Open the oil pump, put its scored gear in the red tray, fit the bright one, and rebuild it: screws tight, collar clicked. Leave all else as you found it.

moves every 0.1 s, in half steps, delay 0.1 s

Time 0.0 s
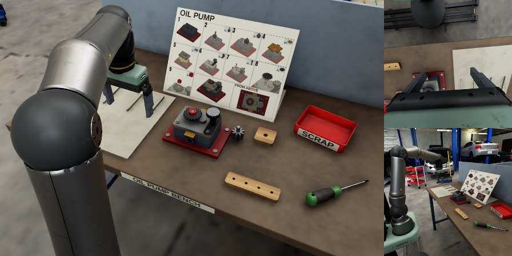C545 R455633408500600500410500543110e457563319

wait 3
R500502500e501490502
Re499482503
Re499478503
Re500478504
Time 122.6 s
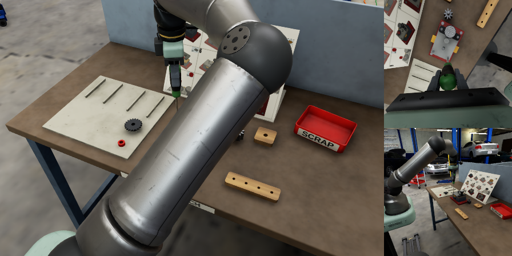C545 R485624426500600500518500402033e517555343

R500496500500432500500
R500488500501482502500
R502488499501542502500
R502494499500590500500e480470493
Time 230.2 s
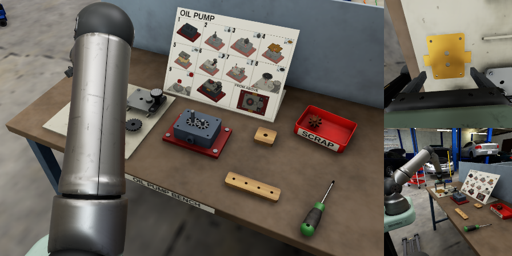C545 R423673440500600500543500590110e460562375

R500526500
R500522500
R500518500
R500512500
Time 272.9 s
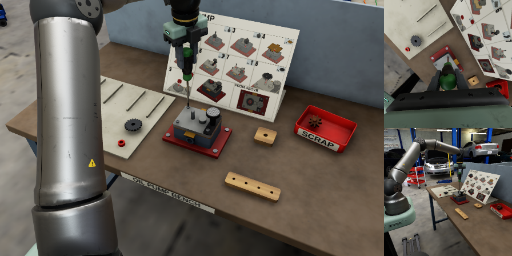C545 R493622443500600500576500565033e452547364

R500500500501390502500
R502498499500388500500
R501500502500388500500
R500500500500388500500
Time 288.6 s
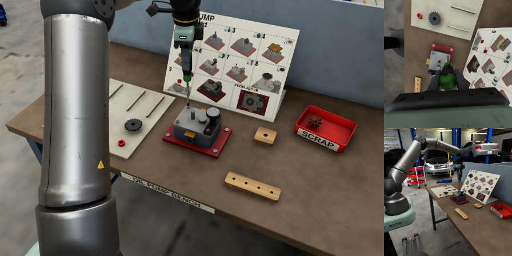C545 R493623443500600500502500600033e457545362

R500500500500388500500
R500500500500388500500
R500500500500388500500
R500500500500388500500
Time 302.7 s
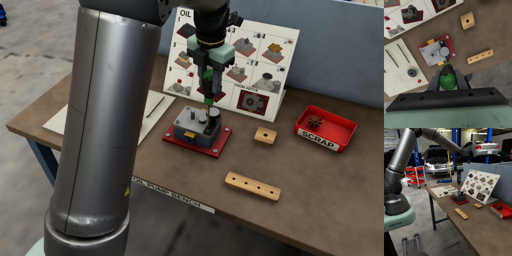C545 R507622416500600500574500433033e480529337

R500508500500548500500
R500508500500592500500
R500508500500610500500
R500506500500614500500
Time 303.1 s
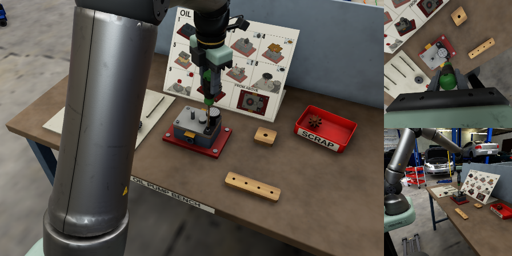C545 R507623416500600500537500407033e477529338

R500506500500616500500
R500506500500614500500
R501506502500614500500
R501506502500614500500e475504512
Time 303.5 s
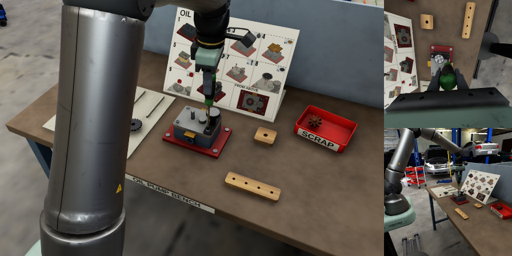C545 R507623415500600500464500407033e475529339

R501506502500614500500
R500506500499616498500
R500506500500616500500
R500506500500614500500
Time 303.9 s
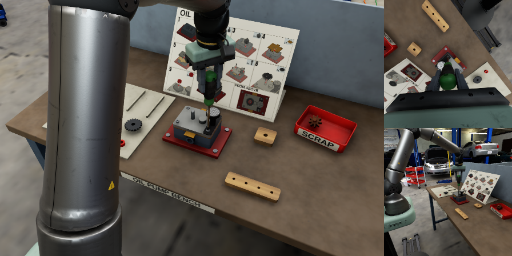C545 R507623416500600500406500466033e470530341

R500506500500614500500
R501506502500614500500
R501506502500616500500
R500506500500616500500e472506515
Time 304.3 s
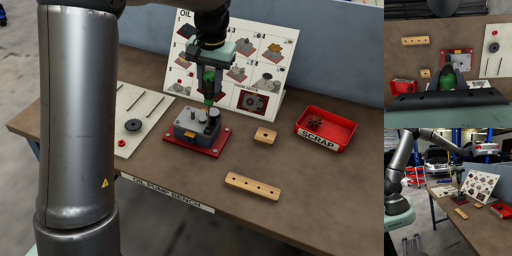C545 R507623416500600500413500549033e466530343

R500506500499614498500
R498506501499614498500
R500506500500614500500
R500506500500614500500
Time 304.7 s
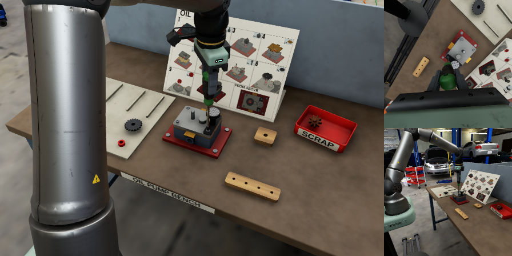C545 R507623416500600500480500598033e460532345

R500506500500616500500
R501506502500616500500
R500506500500614500500
R498504501499606498500e465516520
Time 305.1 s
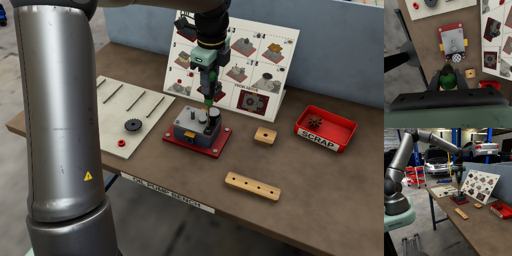C545 R507623416499600500570500572033e454534349

R498496501499568498500
R499490503499518498500
R500488500500458500500
R500494500500410500500
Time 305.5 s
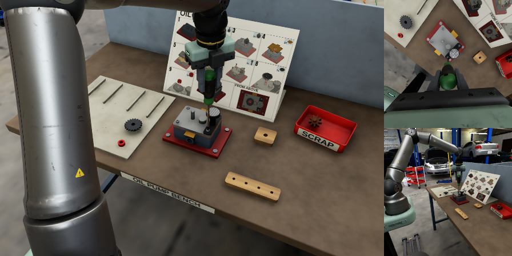C545 R507622416501600500591499541033e451535350

R502498499500390500500
R500500500500388500500
R500500500500388500500
R500500500498390501500
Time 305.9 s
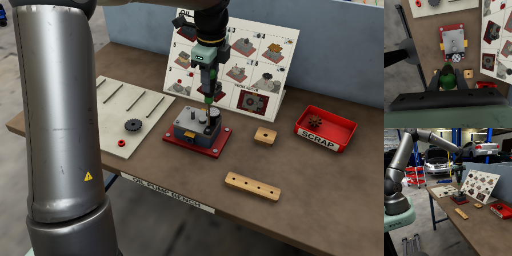C545 R507621416501600500528499596033e458532346

R500500500498388501500
R500500500500388500500
R500498500500388500500e515496490
R500500500500388500500
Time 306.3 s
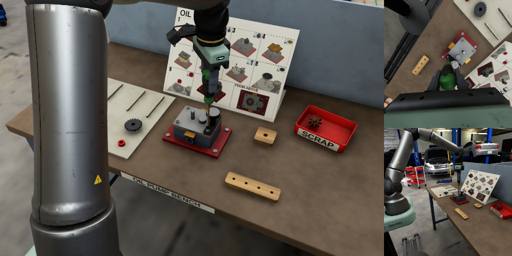C545 R507621416500600500455500589033e463531344

R500500500500388500500
R502500499500388500500
R500500500500388500500
R498500501500388500500
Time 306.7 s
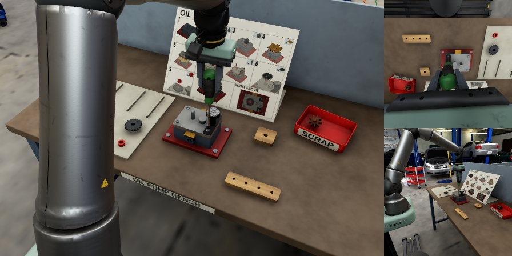C545 R508621416500600500403500525033e467530342

R499500498500388500500
R500500500500388500500
R500500500499388498500
R500500500499388498500
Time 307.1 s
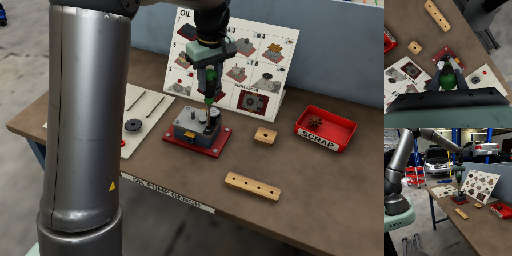C545 R507622416500600500418500443033e471529340

R500500500500388500500
R500500500500388500500e513500495
R500500500500388500500
R500500500500396500500
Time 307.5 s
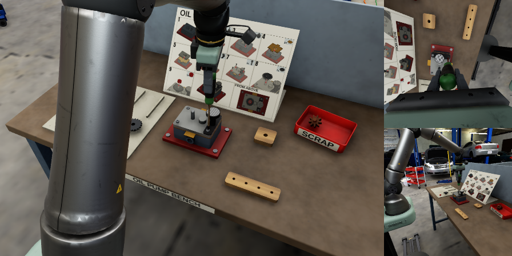C545 R507622416500600500489500401033e475529338

R502506499500436500500
R500512500500478500500
R498510501
hold
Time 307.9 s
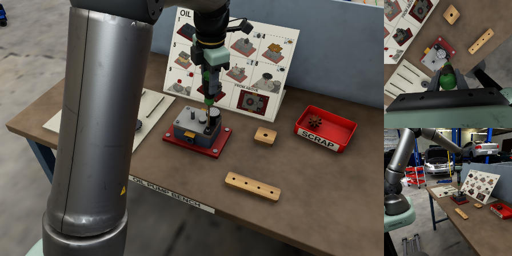C545 R507623416500600500539500408033e477530337

hold
R501506502500548500500
R501506502500596500500
R500506500500614500500
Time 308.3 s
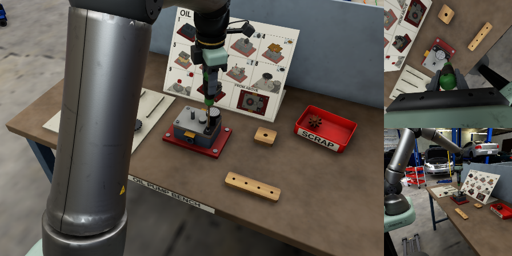C545 R507623416500600500516500401033e477530338

R500506500502614499500
R500506500500614500500
R501506502500614500500e475502514
R501506502500614500500
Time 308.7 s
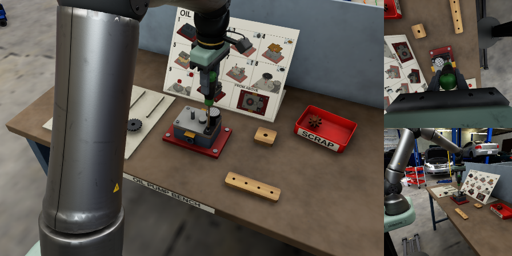C545 R507623416500600500436500423033e473530339

R500506500500616500500
R500506500500616500500
R500506500500614500500
R498506501499614498500
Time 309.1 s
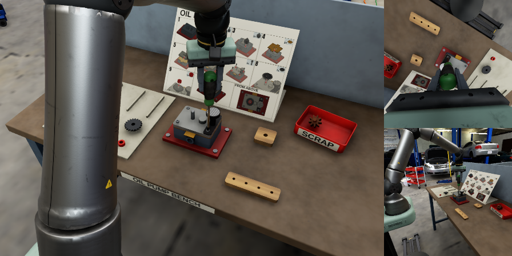C545 R507623416500600500400500499033e469530341

R500506500500614500500
R500506500500614500500
R500506500500616500500e472508515
R501506502499616498500
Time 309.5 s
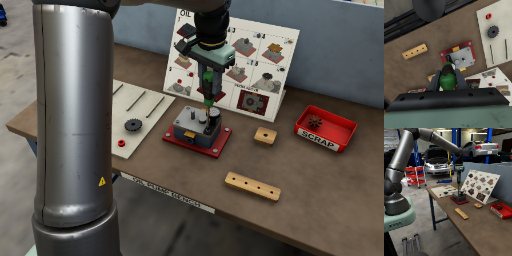C545 R507623415500600500433500574033e464531343

R498506501499614498500
R500506500500614500500
R500506500500614500500
R500506500500614500500
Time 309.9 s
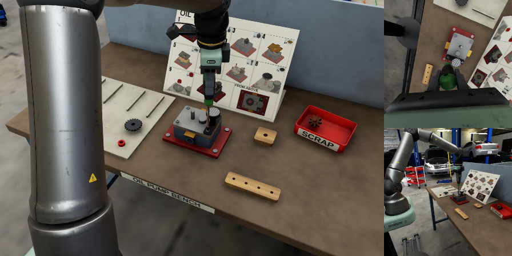C545 R507623416500600500513500599033e459532346

R500506500500614500500
R500506500500614500500e466516522
R499504503499608498500
R499496503499568498500
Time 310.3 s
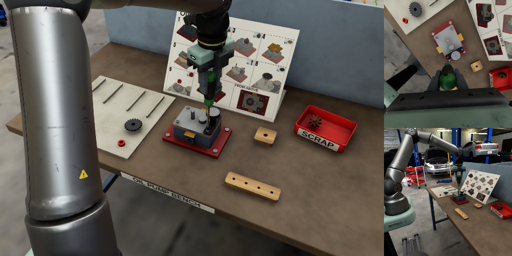C545 R507623416499600500583500556033e453535350

R500490500500516500500
R502490499500458500500
R500494500500412500500
R498498501500392500500
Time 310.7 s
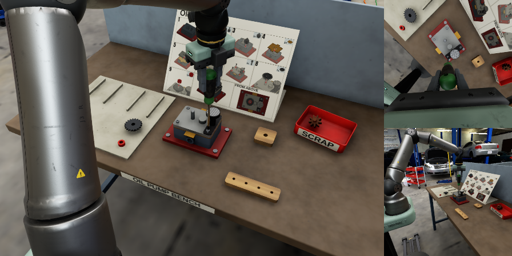C545 R507622416500600500580500560033e452535350

R499500498500388500500
R500500500500388500500
R500500500500388500500
R500498500500388500500
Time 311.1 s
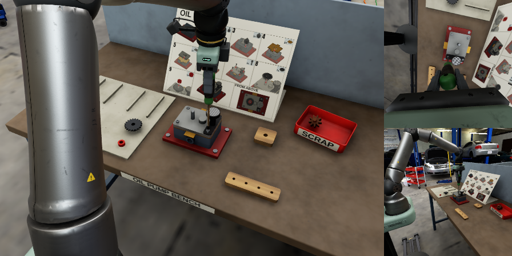C545 R507622416500600500507500600033e458532346

R500500500500388500500
R500500500500388500500e519496493
R500500500498388501500
R500500500498388501500
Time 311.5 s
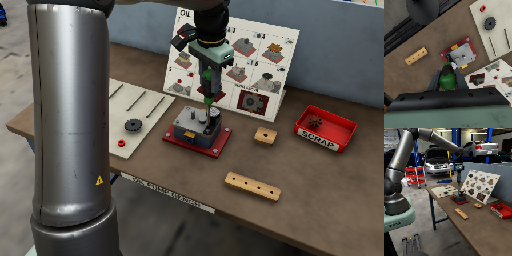C545 R507622416500600500429500571033e463530343

R502500499500388500500
R500500500500388500500
R500498500500388500500
R500500500500388500500
